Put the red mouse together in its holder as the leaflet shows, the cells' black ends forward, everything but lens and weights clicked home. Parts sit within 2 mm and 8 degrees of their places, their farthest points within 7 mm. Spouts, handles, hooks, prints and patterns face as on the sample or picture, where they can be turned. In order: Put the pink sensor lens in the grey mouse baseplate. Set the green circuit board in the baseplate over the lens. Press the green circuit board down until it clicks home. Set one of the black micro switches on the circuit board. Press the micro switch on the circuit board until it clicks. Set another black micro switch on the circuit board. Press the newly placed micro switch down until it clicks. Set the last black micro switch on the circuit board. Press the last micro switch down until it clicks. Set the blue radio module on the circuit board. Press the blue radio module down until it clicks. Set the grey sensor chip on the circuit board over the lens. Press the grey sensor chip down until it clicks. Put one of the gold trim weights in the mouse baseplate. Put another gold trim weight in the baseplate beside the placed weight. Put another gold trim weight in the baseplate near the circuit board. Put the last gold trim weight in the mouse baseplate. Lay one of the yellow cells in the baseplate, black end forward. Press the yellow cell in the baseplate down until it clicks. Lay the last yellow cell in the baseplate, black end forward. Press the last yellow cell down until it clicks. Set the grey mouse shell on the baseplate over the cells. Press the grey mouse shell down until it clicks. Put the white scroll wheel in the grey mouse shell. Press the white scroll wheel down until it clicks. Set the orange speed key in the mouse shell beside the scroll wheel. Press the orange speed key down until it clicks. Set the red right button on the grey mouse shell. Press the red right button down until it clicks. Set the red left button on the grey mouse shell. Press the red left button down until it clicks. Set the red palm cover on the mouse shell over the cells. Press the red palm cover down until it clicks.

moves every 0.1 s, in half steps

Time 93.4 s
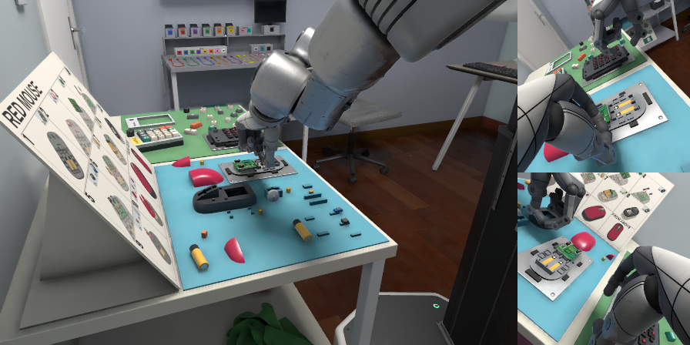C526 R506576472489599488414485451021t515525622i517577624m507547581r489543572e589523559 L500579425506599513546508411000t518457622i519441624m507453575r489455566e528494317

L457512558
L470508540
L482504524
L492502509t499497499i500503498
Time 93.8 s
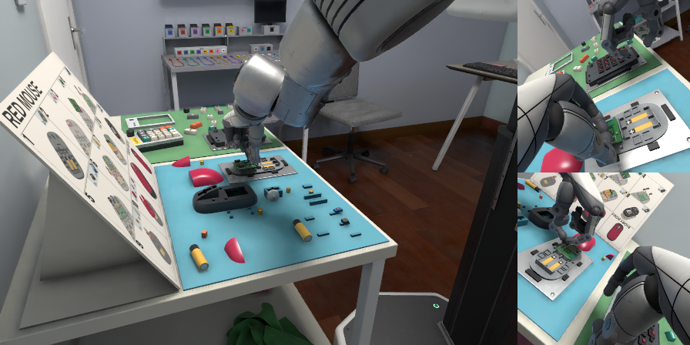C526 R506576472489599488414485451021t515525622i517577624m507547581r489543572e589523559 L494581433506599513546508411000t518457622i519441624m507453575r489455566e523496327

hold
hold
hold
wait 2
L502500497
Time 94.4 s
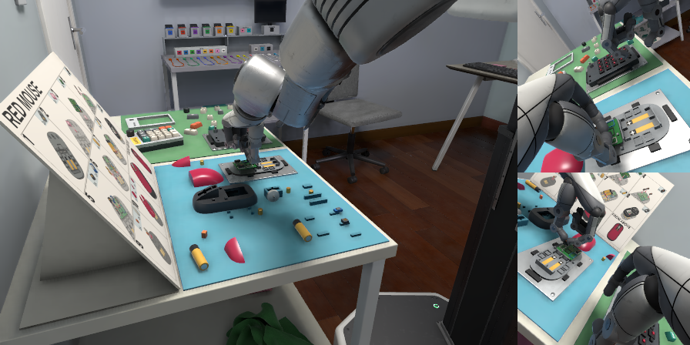C526 R506576472489599488414485451021t515525622i517577624m507547581r489543572e589523559 L494581434506599513546509412000t518457622i519441624m507453575r489455566e523496328

hold
Lt499497499
L501498498
hold
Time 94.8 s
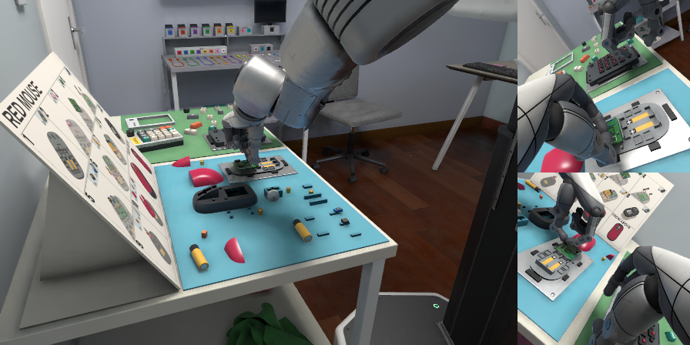C526 R506576472489599488414485451021t515525622i517577624m507547581r489543572e589523559 L494581433506599513546509412000t518457623i519441624m507453575r489455566e523496327

Lt499497499
L503502499500498500500t499497499
L503504499t499497499
L503508499499498502500t499497499
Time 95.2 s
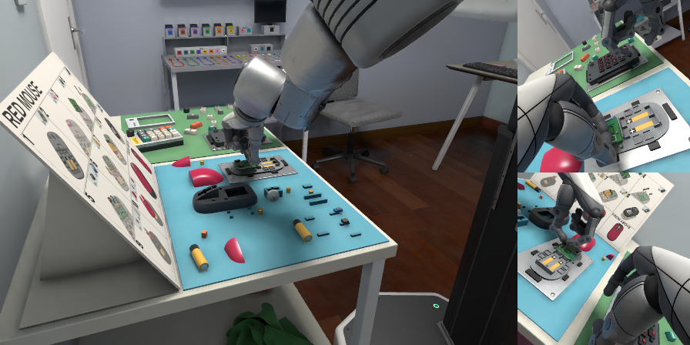C526 R506576472489599488414485451021t515525622i517577624m507547581r489543572e589523559 L494582433506599513547509412000t518457623i519441623m507453575r489455566e523497327

L501508498t499497499
L501508498t499497499
Lt499497499
Lt499497499
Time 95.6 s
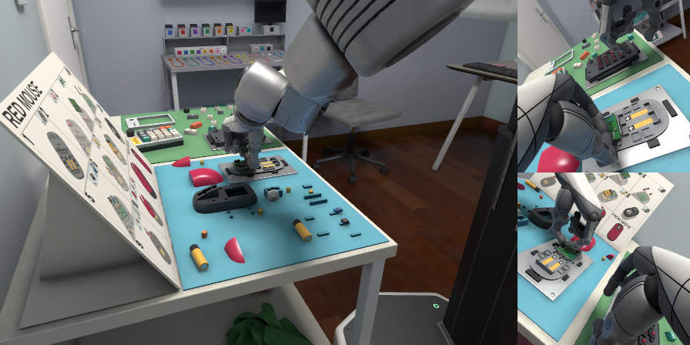C526 R506576472489599488414485451021t515525622i517577624m507547581r489543572e589523559 L493584433505599512547509412000t518457623i519441623m507453575r489455566e524499328

L504500498t499497499
Lt499497499
Lt499497499
Lt499498499i500502499
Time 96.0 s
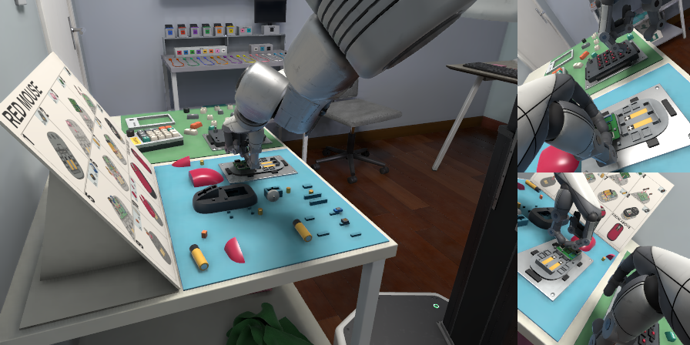C526 R506576472489599488414485451021t515525622i517577624m507547581r489543572e589523559 L494584433505599512547509412000t518457623i519441623m507453575r489455566e524499328

Lt500499500i500501500
Lt500501500i500499500
hold
Lt500502500i500498500
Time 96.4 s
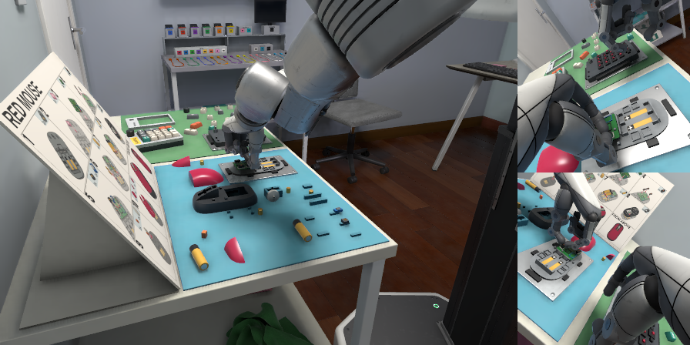C526 R506576472489599488414485451021t515525622i517577624m507547581r489543572e589523559 L494584433505599512547509412000t518457623i519441624m507453575r489455566e524499328

Lt499504500i499496500m500500502r500501502
Lt499505500i499495500r500501503
Lm500501503r500501504
Lm499500502
